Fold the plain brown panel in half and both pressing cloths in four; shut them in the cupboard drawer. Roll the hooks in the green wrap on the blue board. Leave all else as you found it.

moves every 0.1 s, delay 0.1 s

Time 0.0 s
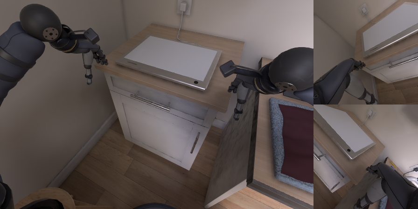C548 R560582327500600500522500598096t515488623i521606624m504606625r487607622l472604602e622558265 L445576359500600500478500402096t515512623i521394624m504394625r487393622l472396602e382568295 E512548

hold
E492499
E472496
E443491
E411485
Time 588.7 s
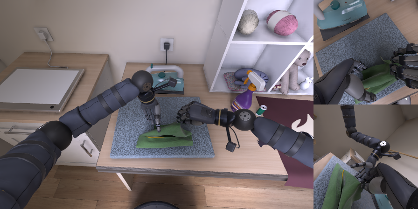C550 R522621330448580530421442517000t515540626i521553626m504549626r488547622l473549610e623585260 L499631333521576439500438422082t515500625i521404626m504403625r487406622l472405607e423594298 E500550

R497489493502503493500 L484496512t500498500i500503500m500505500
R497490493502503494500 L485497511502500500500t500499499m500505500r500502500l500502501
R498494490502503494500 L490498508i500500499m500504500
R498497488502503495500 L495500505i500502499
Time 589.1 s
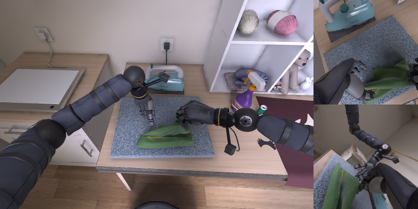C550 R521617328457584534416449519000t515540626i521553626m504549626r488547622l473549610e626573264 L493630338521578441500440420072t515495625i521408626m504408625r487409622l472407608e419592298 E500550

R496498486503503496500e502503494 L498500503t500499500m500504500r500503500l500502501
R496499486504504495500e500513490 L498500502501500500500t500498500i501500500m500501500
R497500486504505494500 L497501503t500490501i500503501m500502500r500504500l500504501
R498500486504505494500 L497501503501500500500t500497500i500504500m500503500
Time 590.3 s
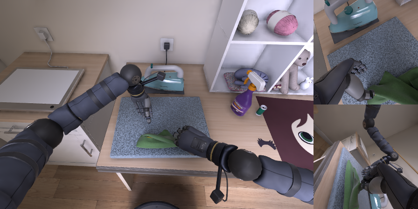C550 R519622309483581556412462527000t515540626i521553626m504549626r488547622l473549610e624589248 L490630341521579442500441419061t515491624i521415626m504415625r487414622l473413609e418591299 E500550

hold
hold
hold
hold
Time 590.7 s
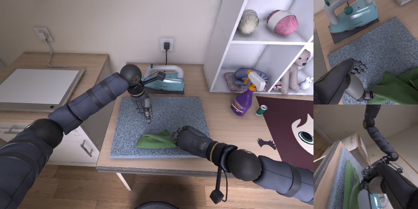C550 R519622309483581556411462527000t515540626i521553626m504549626r488547622l473549610e624589248 L490630341521579442500441419062t515492624i521415626m504415625r487414622l473413609e418591299 E500550

hold
hold
L503499500503506499500t500499500
R500500500 L505498500506513499500i500501500r500501500
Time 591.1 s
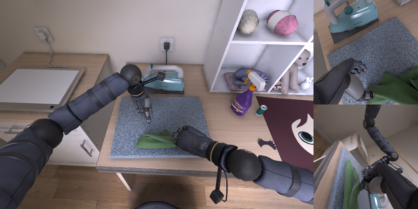C550 R519622309483581556411462527000t515540626i521553626m504549626r488547622l473549610e624589248 L490630341521579442500441419062t515492624i521415626m504415625r487414622l473413609e418591298 E500550

L506497500507516499500
L506497500506515499500t500499500i500500499l500501500
L507498500506515499500i500501500m500501500
L507497500507515499500t500499500r500501500
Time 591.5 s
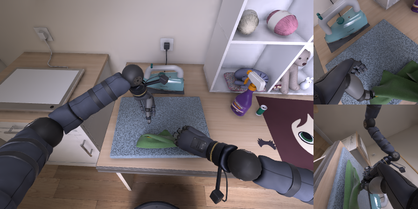C550 R519622309483581556411462527000t515540626i521553626m504549626r488547622l473549610e624589248 L492629341509584447480449416060t515491624i521416625m504415625r487415622l473413610e418590299 E500550

L506497500507515499500
L506497500507515499500t500498500
L506498499507515499500t500499500m500501500
L506498499506515499500t500499500r500501500l500501500
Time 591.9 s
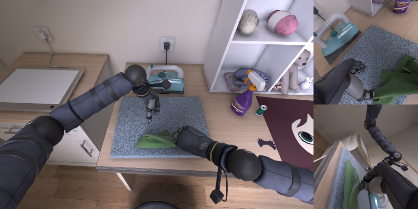C550 R519622309483581556411462527000t515540626i521553626m504549626r488547622l473549610e624589248 L495628341499589455460459418058t515490624i521416625m504416625r487416622l473414609e419589300 E500550

L506499498505515498500i500501500
L507501497505515496500t500499500
L506502496505514496500
L506502496504514496500r500501500
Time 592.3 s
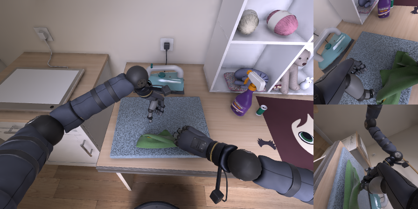C550 R519622309483581556411462527000t515540626i521553626m504549626r488547622l473549610e624589248 L497628341494592462443466425057t515489624i521417625m504417625r487416622l473415609e418590300 E500550

L507502496504514497500m500501500
L507502496504514497500l500501500
L507501496505514496500i500501500e498499500
L507501496505514496500t500499500r500501500
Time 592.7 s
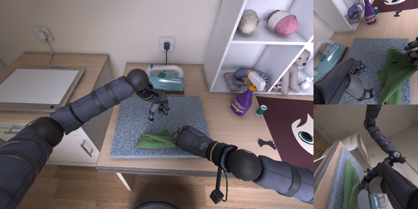C550 R519622309483581556411462527000t515540626i521553626m504549626r488547622l473549610e624589248 L500629339491595470427473437056t516489624i521417625m504417625r487417622l473415610e418590299 E500550

L506501496504514496500m500501500
L506502496504514496500
L507502496504514496500i500501500
L506502496504514497500r500501500l500501500
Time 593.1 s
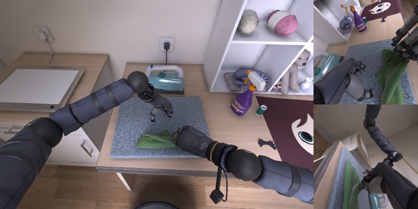C550 R519622309483581556411462527000t515540626i521553626m504549626r488547622l473549610e624589248 L503630338491597478414482452055t516488624i521418625m504418625r487418622l473416610e417591299 E500550

L506504495503514496500m500501500
L504506494502513496500
L504508494502512495500t499499500i500501500
L504508494502512495500r500501500
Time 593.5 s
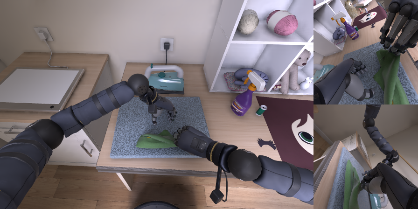C550 R519622309483581556411462527000t515540626i521553626m504549626r488547622l473549610e624589248 L505632336493599485405489470054t516488624i521419626m504419625r487419622l473417610e418592298 E500550

L504508494501513495500t500495500i500503500m500502500
L504508494501513496500t500499500i500501500m500501500l500501500
L504508494501513496500
L503508494501512496500
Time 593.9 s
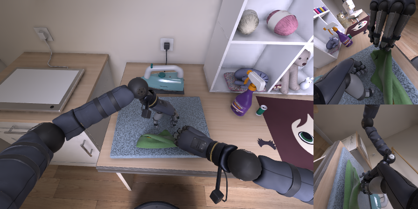C550 R519622309483581556411462527000t515540626i521553626m504549626r488547622l473549610e624589248 L507635334497599488401496489050t515485624i521421626m504420625r487419622l473417610e418594297 E500550

L502510496501507497500
L501512497
L500512497500500499500
L500511498500500499500
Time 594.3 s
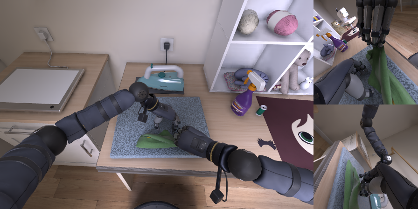C550 R519622309483581556411462527000t515540626i521553626m504549626r488547622l473549610e624589248 L508639332500599489400500500051t515486624i521421626m504420625r487419622l473418610e419596296 E500550

L500507499
hold
L500500500
hold
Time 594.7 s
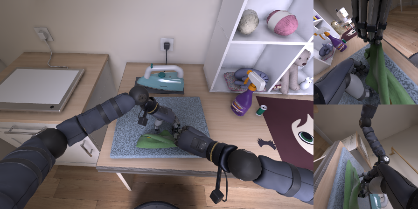C550 R519622309483581556411462527000t515540626i521553626m504549626r488547622l473549610e624589248 L508642331501599489400501500051t515486624i521421626m504420625r487419622l473418610e419598294 E500550

Lt500499500i500501500m500501500r500502500l499501500
L500501500t500495500i500503500m500502500
L500502499t500498500i500502500r500502500l500502500
L500503498500500501500t500495500i500503500m500502500
L500503499t500498500m500503500r500503500l500502500
Lt500496500i500503500m500502500l500503500
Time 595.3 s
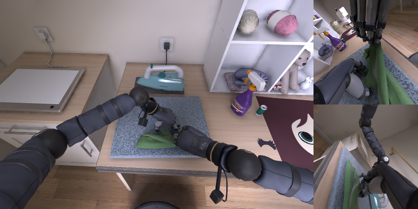C550 R519622309483581556411462527000t515540626i521553626m504549626r488547622l473549610e624589248 L509643331500599489400500500044t515482624i521424626m504422625r488422622l473420610e419598294 E500550

L499501500t500491498i500506499m500504499r500505500l500505500
Lt501485497i500509498m500505499
L499501500500500501500t501489498i500507499m500505499r500505500l500504500
Lt501491498i500506499m500505499r500506500l500506500
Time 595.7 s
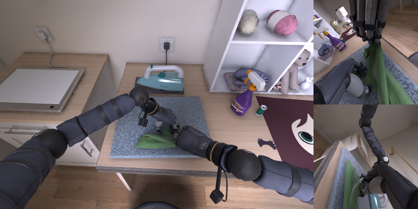C550 R519622309483581556411462527000t515540626i521553626m504549626r488547622l473549610e624589248 L508644331500599490400500500026t516470622i521431624m504427624r488427622l473425610e419598294 E500550

Lt500497500i500503500m500504500r500506500l500506500
Lt500495499i500504499m500504500r500505500l500505500
Lt500494499i500504500m500504500r500504500l500504500
L499500500t500493499i500505500m500504500r500503500l500504500
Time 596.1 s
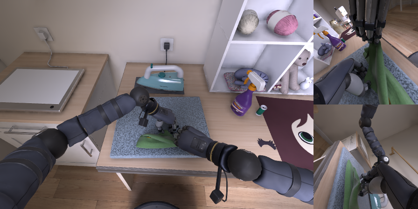C550 R519622309483581556411462527000t515540626i521553626m504549626r488547622l473549610e624589248 L508644331499599490400499500015t516464621i521437624m504432624r488434622l473431610e420598294 E500550

L499500500500500501500t500495499i500504500m500504500r500503500
Lt500496499i500504499m500504500r500504500l500504500
Lt500496499i500504499m500504500r500504500l500504500
Lr500504500
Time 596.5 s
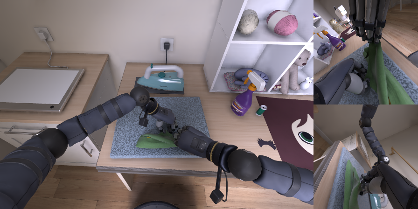C550 R519622309483581556411462527000t515540626i521553626m504549626r488547622l473549610e624589248 L508644331498599490400498500003t516458620i521442623m505437624r488438622l473436610e420598295 E500550

Lt500497500i500503500m500502500l500503500
Lm500502500r500502500
Lt500496499i500504499m500502499r500502500l500502500
Lt500497499i500504499m500502500r500503500l500502500
Lt500500501i500502500l500502500
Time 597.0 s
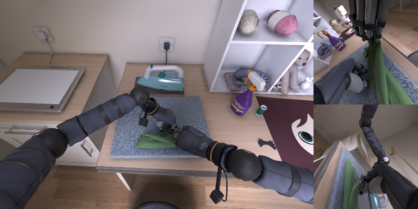C550 R519622309483581556411462527000t515540626i521553626m504549626r488547622l473549610e624589248 L508644331498599490400498500000t516456621i521443624m505441623r488442622l473440610e420598295 E500550

Lt500501501
L500499500t500495499i500505499m500502500r500501500l500502500
Lt501493497i500506498m500503499r500502500l500502500
Lt501492497
Li499506498m500502500l500502500
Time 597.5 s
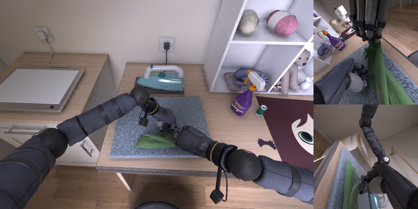C550 R519622309483581556411462527000t515540626i521553626m504549626r488547622l473549610e624589248 L508644331498599490400498500000t516456621i521444624m505444623r488446622l473443610e420598295 E500550

hold
Lr500501500
Lt501492497i500507498m500501500
hold
L500499500m500501500l500501500
L499495501499497500500i499507498m500502500r500501500
L497490502499494499500
L496488503499493499500t501491497i499508497m500502499
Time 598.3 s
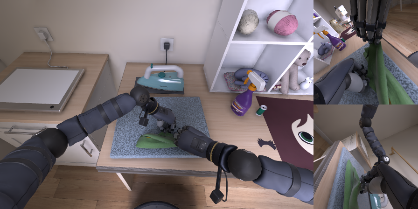C550 R519622309483581556411462527000t515540626i521553626m504549626r488547622l473549610e624589248 L508643331499599489400498498000t516456621i521445625m505445624r488447622l473445610e419598295 E500550

L496488503499493499500r500501500l500501500
L494487502499490498500
L492487501498487498500
L490487500498486498500m500502499
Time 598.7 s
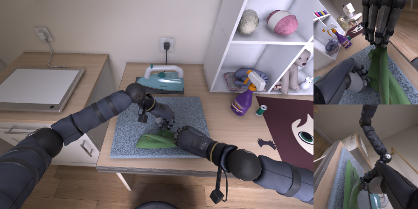C550 R519622309483581556411462527000t515540626i521553626m504549626r488547622l473549610e624589248 L506637332502599488401500486000t515456622i521445625m504445624r488448622l473446610e416597294 E500550

L490486500498487498500
L491486500498486498500
L491486500498486498500e484497494
L489486497499485497500
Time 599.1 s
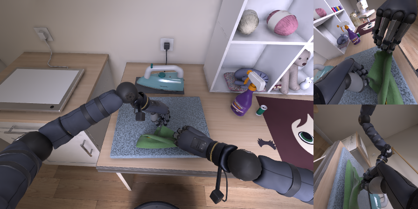C550 R519622309483581556411462527000t515540626i521553626m504549626r488547622l473549610e624589248 L502632333508599486406503466000t515456622i521445625m504445624r488448622l473446610e409597291 E500550

L486487495499484496500t501491496
L485488493499483495500
L485487493499483495500
L486487493499483496500
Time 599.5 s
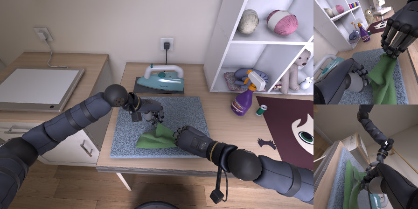C550 R519622309483581556411462527000t515540626i521553626m504549626r488547622l473549610e624589248 L497626331517598487417507445000t515456622i521445625m504445624r488448622l473446610e401597285 E500550

L486488493499484496500
L487492491501484496500
R500501499 L489496488503484495500
L490498486504485494500
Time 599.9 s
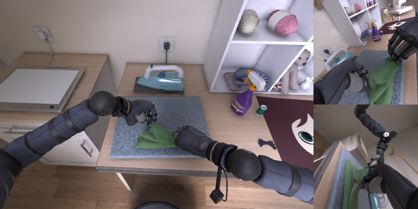C550 R519622309482581556411462527000t515541626i521553626m504550627r488547622l473549610e624589248 L492621328526596492433512426000t515455622i521444625m504446624r488448622l473446610e394598277 E500550

R500501498 L490498485504485495500
L490498486504485495500
R501502499 L490499486504485495500
R501503498500501499500 L492502486505487495500
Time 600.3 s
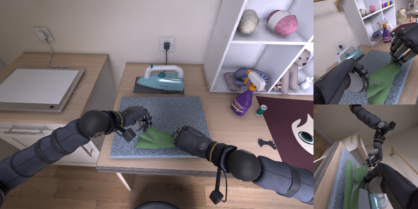C550 R518622308482581556411462527000t515541626i521553626m504551627r488547622l473549610e624590248 L488620322534594505453521414000t516455622i521444625m504446624r488448622l473446610e390603265 E500550

R501504498501502499500 L495506485506489496500
R501503498 L496507485507489497500
R501504498501502499500 L497508484507489497500
R501504498501502499500 L497508484507490497500
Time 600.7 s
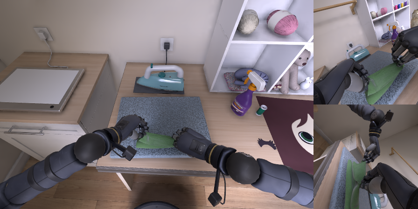C550 R518623308483580557412462527000t515541625i521553626m504552627r488547622l473549610e623591247 L486621316538590519471531410000t516455622i521444625m504446624r488448622l473446610e390609251 E500550

R501503498501502499500 L497508485507491497500
R502502499 L498505491504494498500
hold
R502501501
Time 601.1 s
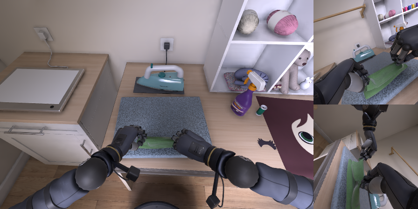C550 R518624307485580559412462528000t515541625i521553626m504552627r488547622l473549610e622593245 L485624311539586532484540410000t516455622i521444625m504446624r488448622l473446610e393614237 E500550

hold
L499501500
hold
R501504498501501500500 L500504497503499500500
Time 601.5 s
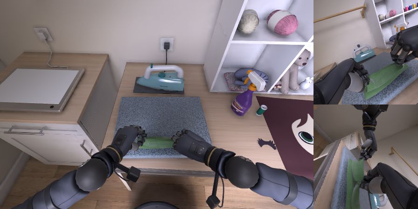C550 R518624307485580559412463528000t515541625i521553626m504552627r488547622l473549610e622593245 L485624311539586532484540410000t516455622i521444625m504446624r488448622l473446610e393614236 E500550

R501509495502502499500 L500509493506499499500
R501512493503503499500 L501512490507499498500e500499474
R500512492503503499500 L501512489507499498500
R500512492503502499500 L501513489507499499500
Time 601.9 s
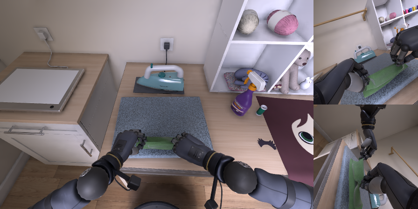C550 R518627305486578561412462529000t515541625i521553626m504552627r488547622l473549610e621595241 L485626308540583538486547413000t516455622i521444625m504446624r488448622l473446610e393614229 E500550

R500512493503502498500 L501513489508499499500
R500512493503503498500 L501513491508499499500
R501512494 L501514492507499499500
R501512495502502499500 L500513494506499499500
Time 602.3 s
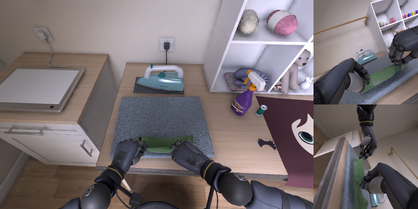C550 R518631302490576565412463530000t515541625i521553626m504551627r488547622l473549610e618599235 L486631304541578548489557418000t516455622i521444625m504446624r488448622l473446610e396614216 E500550

R500513495502502499500 L500513494506500499500
R500513495502502500500 L500513494506499499500
R500512495502502500500 L500513493506499499500
R500508496 L500510494504500500500
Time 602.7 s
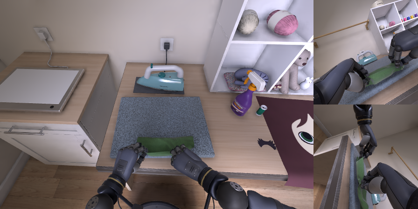C550 R518637300492574567413462531000t515541625i521553626m504551627r488547622l473549610e616602228 L486636302542572555491564424000t516455622i521444625m504446624r488448622l473446610e403614204 E500550

L500506497
hold
hold
R501500500
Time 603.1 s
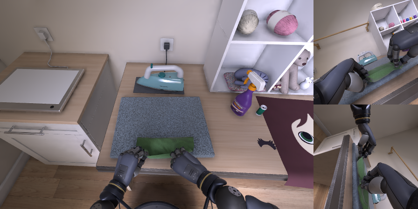C550 R518639299493573568413462532000t515541625i521553626m504551627r488547622l473549610e615603226 L486639301542570558491567426000t516455622i521444625m504446624r488448622l473446610e407614198 E500550

hold
hold
hold
R500503497501501499500 L498502498504499499500e506498492
